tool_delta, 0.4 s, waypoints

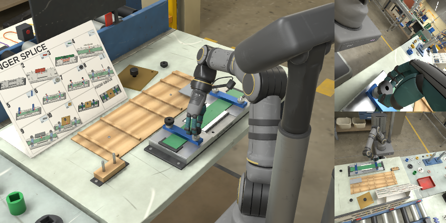R 65 877 1135, 0 100 -1, -52 0 -85, 22, tips 12 23 104, 21 58 105, 5 57 105. Base. Camera 953, -1 58 81, 100 2 0

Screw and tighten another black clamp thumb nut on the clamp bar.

R500500508501500500485t502510497i499494499m500496498 B500500500
